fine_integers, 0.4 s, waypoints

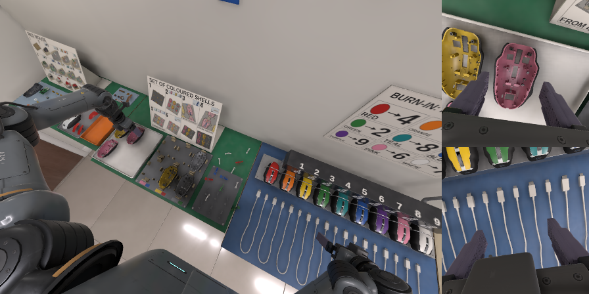R 296 -403 147, 34 0 -94, 0 -100 0, 94. L 387 662 63, 0 0 -100, 4 -100 0, 76. Base. Head 25 66. Camera 214 25 795, 37 17 -91, 42 -91 0
29570,-40317,14704,-30904,-54,-5449,9400,38655,66176,6262,31384,701,-2,7644,0,0,0,4356,11504

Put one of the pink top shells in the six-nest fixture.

29589,-40321,14696,-30903,-53,-5450,9400,37089,66171,3629,31386,565,-3,7644,-4,7,1,4336,11506
